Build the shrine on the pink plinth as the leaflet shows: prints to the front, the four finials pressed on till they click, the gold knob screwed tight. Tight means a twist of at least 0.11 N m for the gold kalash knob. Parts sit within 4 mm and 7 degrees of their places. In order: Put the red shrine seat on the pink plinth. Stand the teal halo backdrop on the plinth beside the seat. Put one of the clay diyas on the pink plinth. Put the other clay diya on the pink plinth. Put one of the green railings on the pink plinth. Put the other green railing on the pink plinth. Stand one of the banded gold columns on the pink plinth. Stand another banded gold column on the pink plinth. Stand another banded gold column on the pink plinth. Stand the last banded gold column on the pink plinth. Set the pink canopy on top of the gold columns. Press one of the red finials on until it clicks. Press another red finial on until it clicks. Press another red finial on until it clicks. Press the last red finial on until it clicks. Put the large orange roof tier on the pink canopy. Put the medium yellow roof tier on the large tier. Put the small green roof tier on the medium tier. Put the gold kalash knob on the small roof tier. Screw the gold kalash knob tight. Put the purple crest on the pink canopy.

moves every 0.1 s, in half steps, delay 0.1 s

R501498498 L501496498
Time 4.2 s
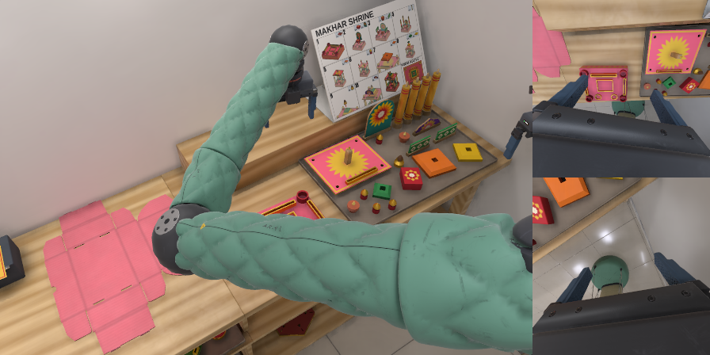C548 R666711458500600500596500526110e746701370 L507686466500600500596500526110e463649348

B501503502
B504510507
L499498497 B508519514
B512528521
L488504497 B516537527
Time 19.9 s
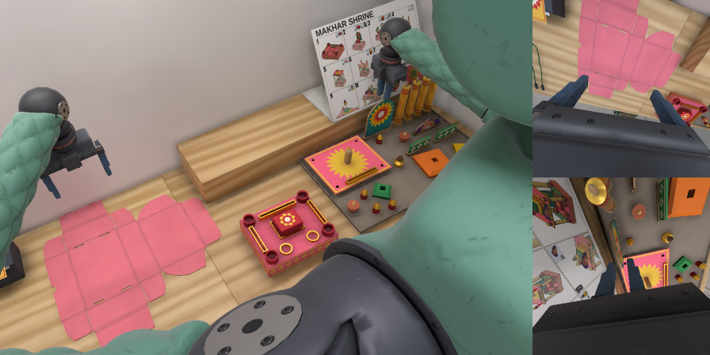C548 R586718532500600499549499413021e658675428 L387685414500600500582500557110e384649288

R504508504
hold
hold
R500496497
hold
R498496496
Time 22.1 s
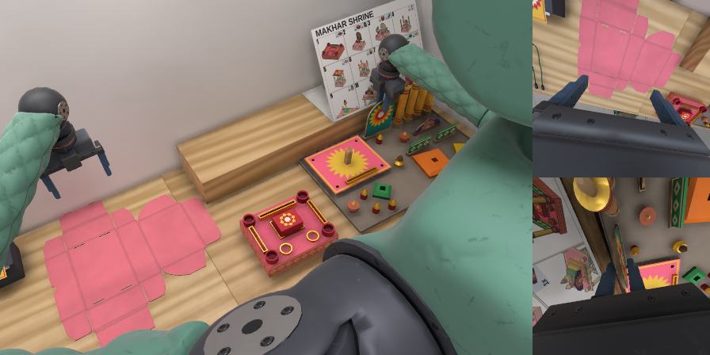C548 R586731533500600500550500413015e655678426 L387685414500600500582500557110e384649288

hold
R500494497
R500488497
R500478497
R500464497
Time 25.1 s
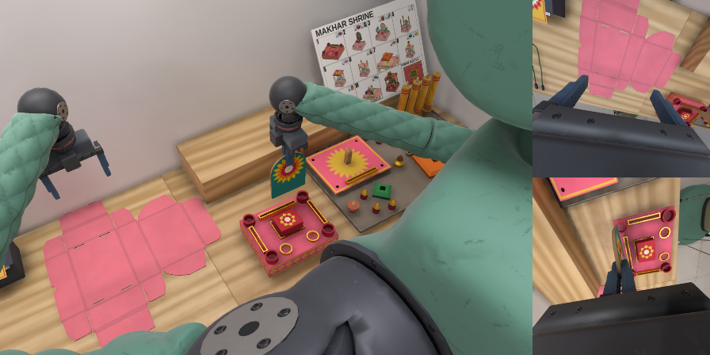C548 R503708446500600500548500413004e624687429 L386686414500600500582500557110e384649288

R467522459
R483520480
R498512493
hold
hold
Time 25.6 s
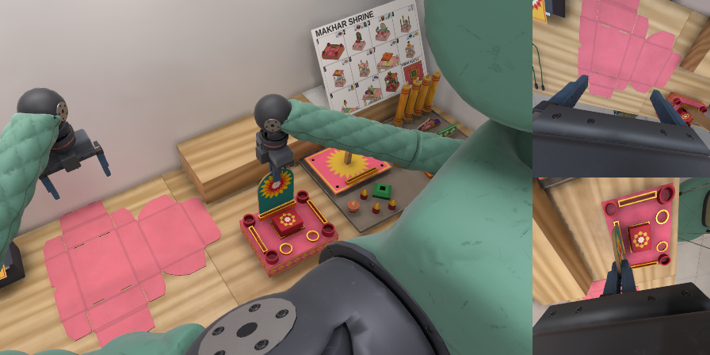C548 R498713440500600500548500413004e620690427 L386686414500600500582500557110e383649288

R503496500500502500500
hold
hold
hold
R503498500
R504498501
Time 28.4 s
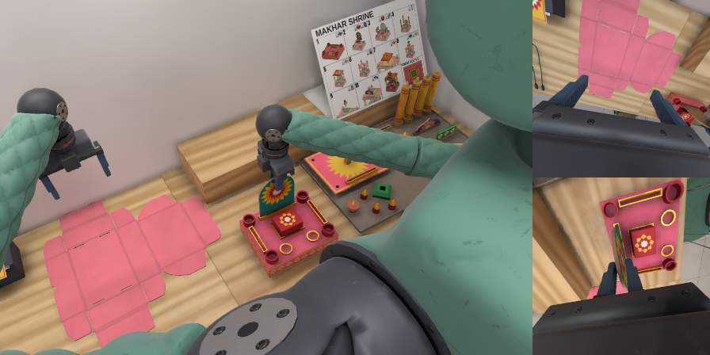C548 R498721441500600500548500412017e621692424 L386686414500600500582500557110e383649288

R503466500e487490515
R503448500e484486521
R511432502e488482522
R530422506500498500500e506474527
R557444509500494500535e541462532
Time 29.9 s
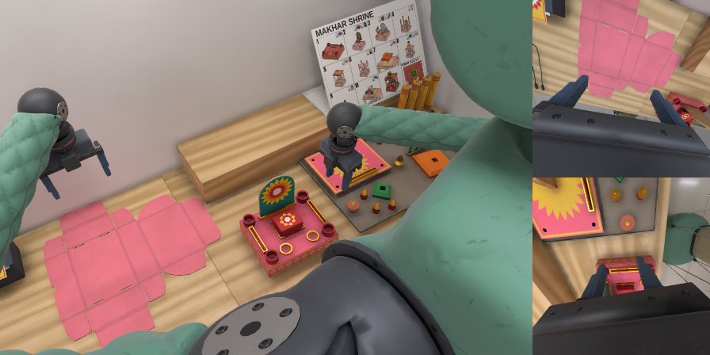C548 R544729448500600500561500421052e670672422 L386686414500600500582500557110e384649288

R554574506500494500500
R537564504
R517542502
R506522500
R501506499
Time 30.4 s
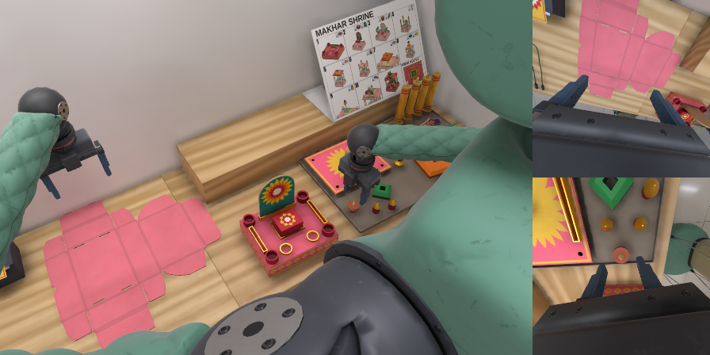C548 R554745450500600500564500423052e676671418 L387685414500600500582500557110e384649288

hold
hold
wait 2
R500496497
R498496496
hold
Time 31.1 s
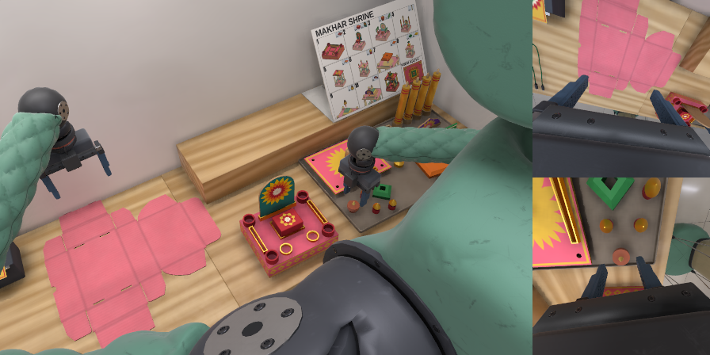C548 R554746450500600500564500423052e676671417 L387685414500600500582500557110e384649288

hold
hold
R501504499
R503514500e487506505
R503528500
R500536500
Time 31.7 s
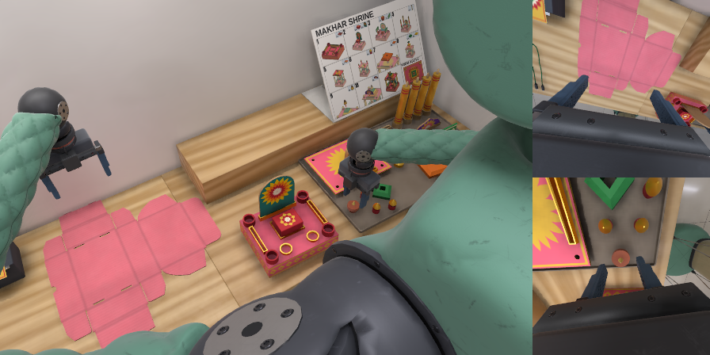C548 R555750450500600500564500423052e675672417 L387685414500600500582500557110e384649288

R499536499
R500528497
R500518497
R501512499
hold
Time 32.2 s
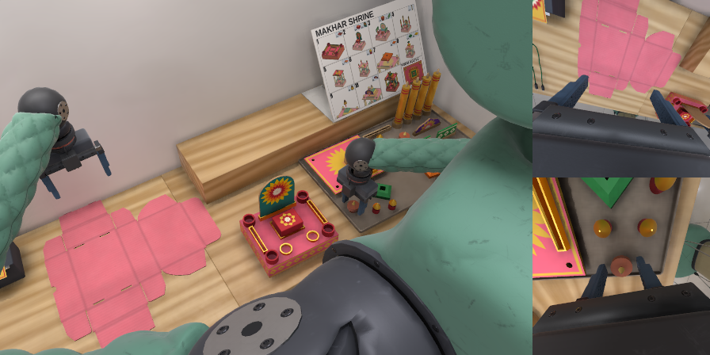C548 R554757450500600500564500423052e674675415 L387685414500600500582500557110e384649288

hold
R500498497500498500460
R500498497500498500460
R501498499500500500460
R501496499500502500460
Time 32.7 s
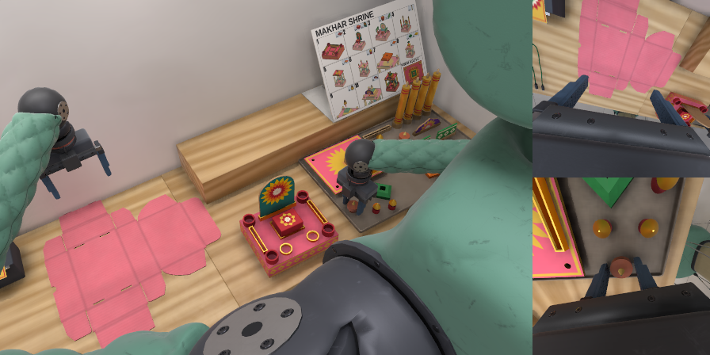C548 R554758450500600500564500423034e673675415 L386686414500600500582500557110e384649288

R501496499500500500490
R500498497500500500490
R501496499500500500490
R501486499
R500472497
R492452490
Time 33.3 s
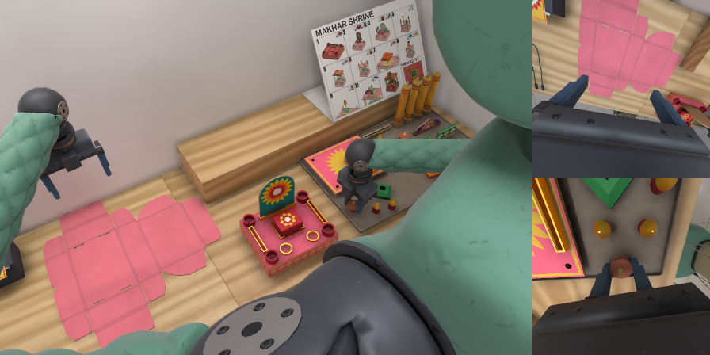C548 R555756450500600500564500423034e674674416 L387686414500600500582500557110e384649288

R481434483
R460428467e471508517
R442436450e453522516
R429448441e437538510
R425462437e427548504
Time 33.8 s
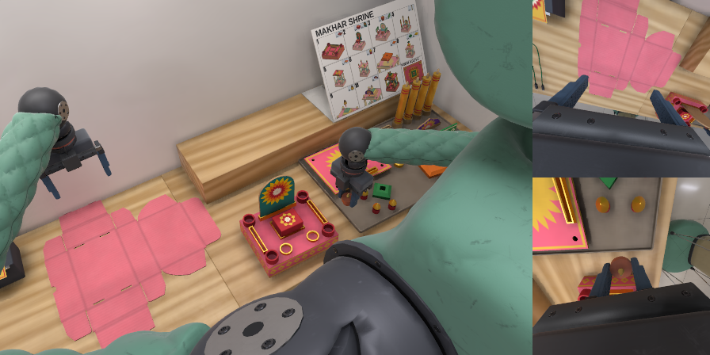C548 R546741443500600500564500423034e670675418 L387685414500600500582500557110e384649288

R422472434e419552500
R422478432e416552497
R422482432e413550494
R420486430e409550490
R419494432e406548488
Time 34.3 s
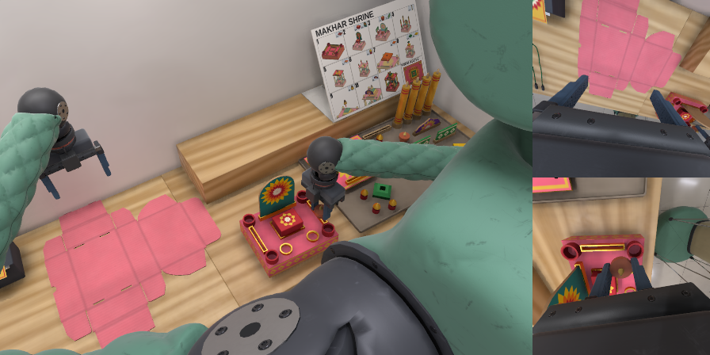C548 R523734424500600500564500423034e647690417 L386686414500600500582500557110e384649288

R422502434e407544483
R431516443e418540480
R447528454501500501500e437530480
R469530469e460520485
R488524486
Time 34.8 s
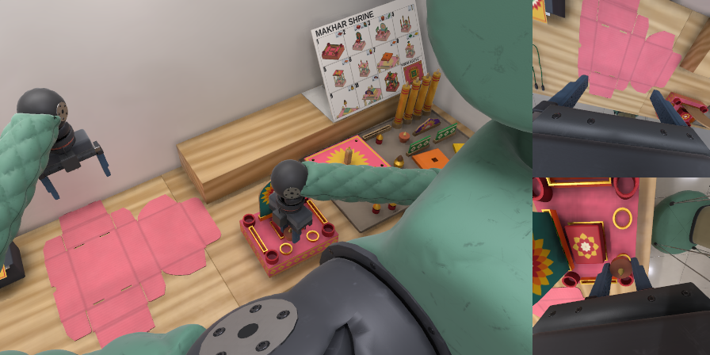C548 R504738409500600500564500423034e629699412 L386686414500600500582500557110e384649288

R500512494
hold
R503498500
hold
hold
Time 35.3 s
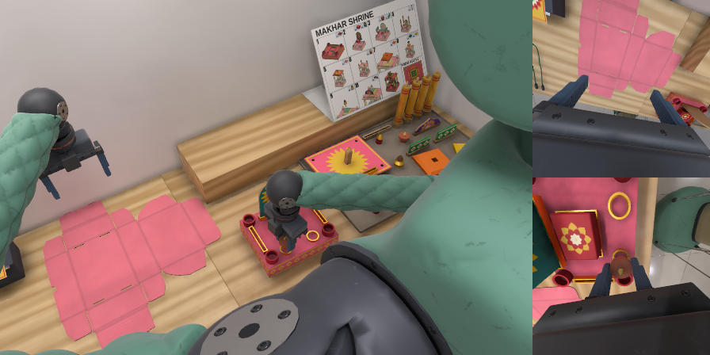C548 R503741408500600500564500423034e629700411 L386685414500600500582500557110e384649288

hold
R504498501
hold
hold
hold
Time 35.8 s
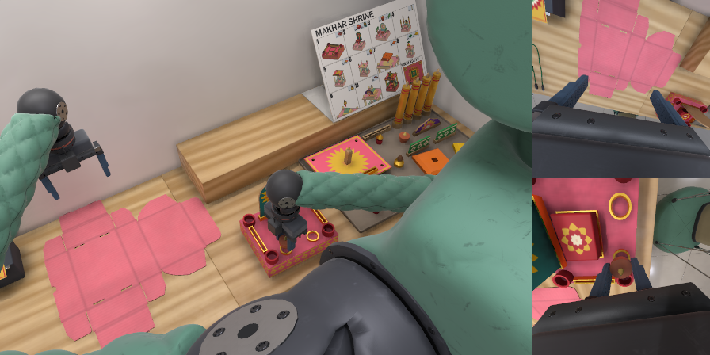C548 R503741409500600500564500423034e629700411 L386686414500600500582500557110e384649288

R503506500
R504514498
R503518497
R501516499499502501500
R503516500
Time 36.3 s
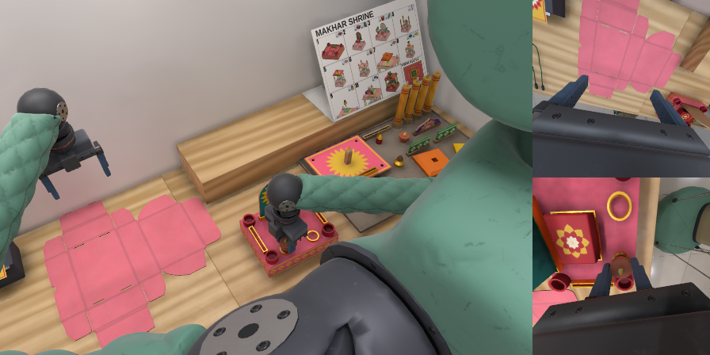C548 R503745408500600500564500423034e630701409 L386686414500600500582500557110e384649288

R503514500500500500500
hold
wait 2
R504500498500500500514
hold
hold
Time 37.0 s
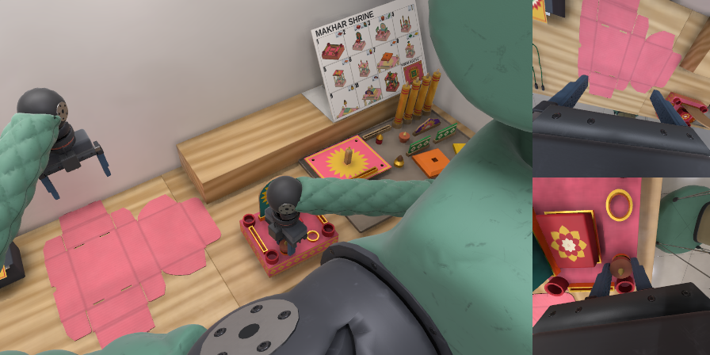C548 R504747409500600500564500423038e630701409 L386686414500600500582500557110e384649288

hold
R501494499
R501486499
R503472500
R503456500e490492518
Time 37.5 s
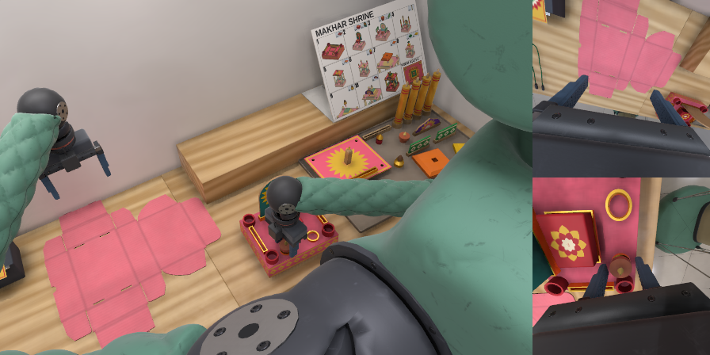C548 R504746408500600500564500423048e630701409 L386686414500600500582500557110e384649288

R512444511e496484526
R527436530500496500500
R546448550500492500504
R563472568500490500500
R573490577500490500500e565452535
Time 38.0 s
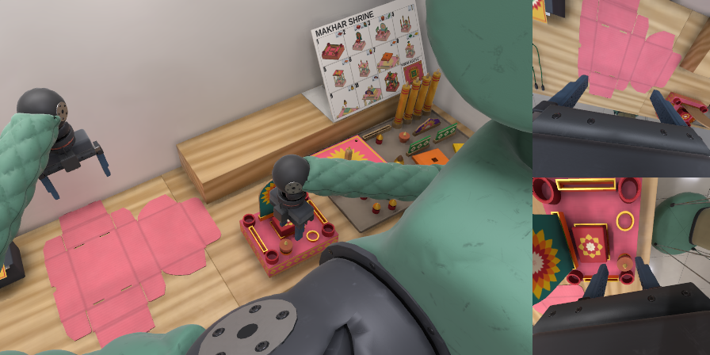C548 R510732416500600500567500426052e638693417 L386686414500600500582500557110e384649288

R575500578500490500500e567450534
R573504577500490500500e561454525
R573506580500490500500e561452523
R572506579500490500500e555450520
R570506577500490500500e552452517
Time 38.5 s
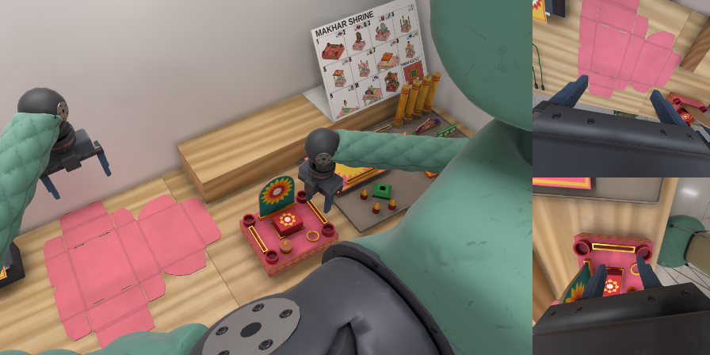C548 R530733438500600500574500432052e657679423 L386685414500600500582500557110e384649288

R573506577500490500500e548454516
R572506576500490500500e543456515
R570506577500490500500e539456514
R570504577500490500500e535458512
R572504576500490500500e532460510
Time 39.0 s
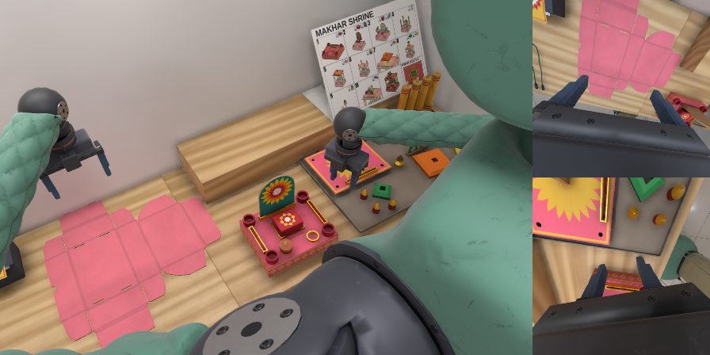C548 R549735460500600499580500440052e672665426 L387685414500600500582500557110e384649288

R570506574500490500500e527464509
R570504577501490499500e523466510
R572504579503490500500e519468509
R569504576501490501500
R572506576500490500500
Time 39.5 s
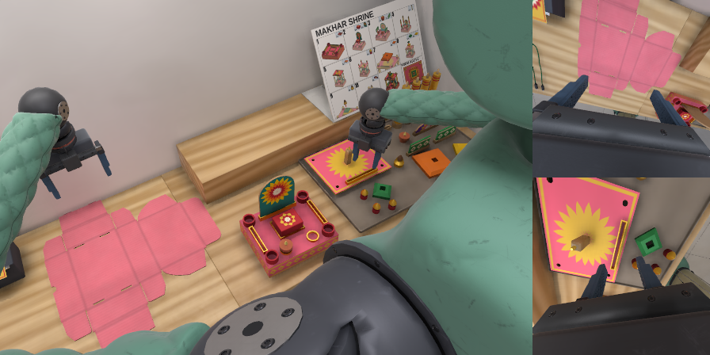C548 R569737481500600500585500448052e682654428 L387685414500600500582500557110e384649288

R570506574501490499500
R570504577501490499500
R570502577500490500500
R569504576500492500500
R567504575503492500500
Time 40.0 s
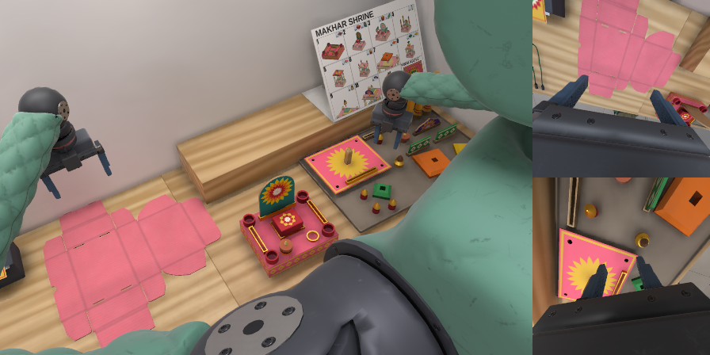C548 R588740503500600499590500456052e685648429 L387685414500600500582500557110e384649288

R572504576503490500500
R567506572500490500500
R561512566500490500500e477508517
R543518545501492499500e474514514
R524518524e475518510
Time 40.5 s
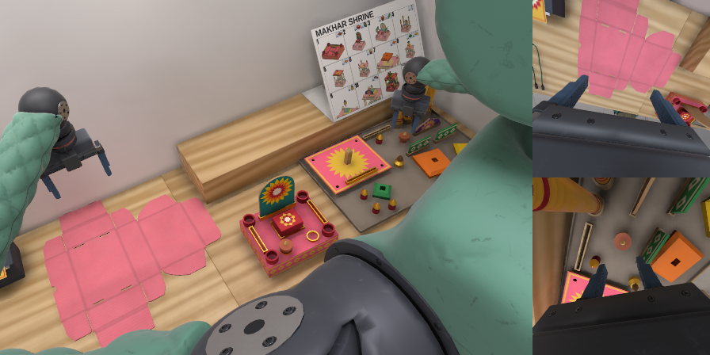C548 R606744522500600499593500464052e684646431 L387686414500600500582500557110e383649288

R509514508
R503506500
hold
hold
hold
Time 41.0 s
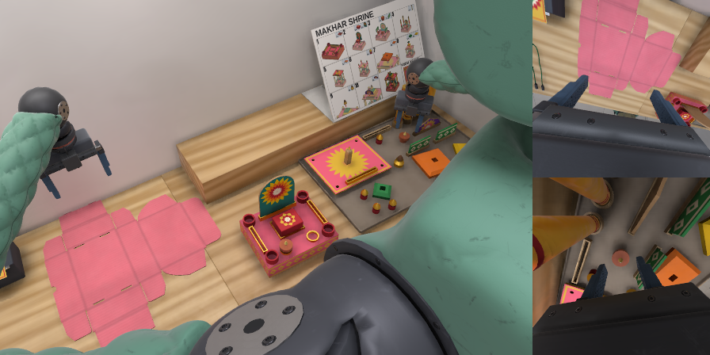C548 R608747525500600500594500465052e683647431 L387685414500600500582500557110e383649288

hold
hold
R497494494
R497494494
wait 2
R500504497
R500514497501500501500
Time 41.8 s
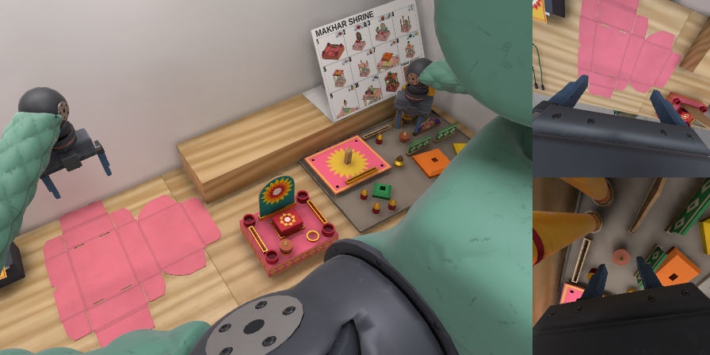C548 R607747524500600500594500465052e683648431 L387685414500600500582500557110e383649288

R500526497
R501534499
R500534497
R500526497
R500516497
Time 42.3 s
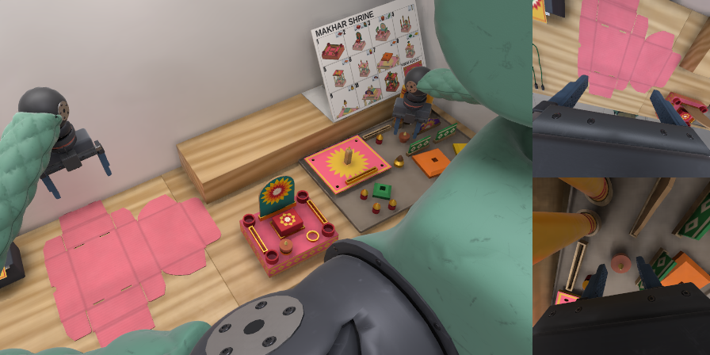C548 R607755524500600500594500465052e680652430 L387685414500600500582500557110e383649288

R499508499
hold
R501498499
R501496499500500500460
R500496497500500500460
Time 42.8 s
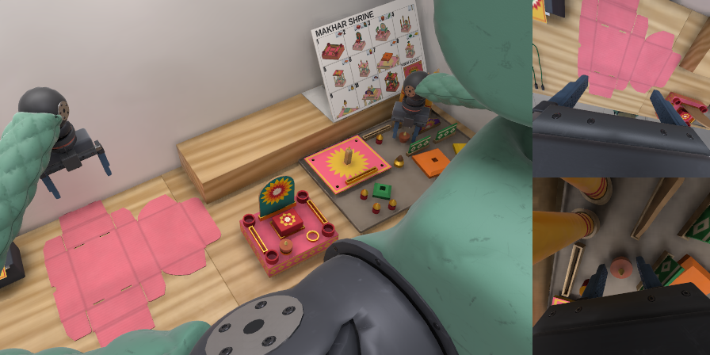C548 R607758524500600500594500465052e679653430 L387685414500600500582500557110e383649288

R500496497500500500460
R500496497500500500490
R500494497500500500490
R500488497500500500490
R500478497
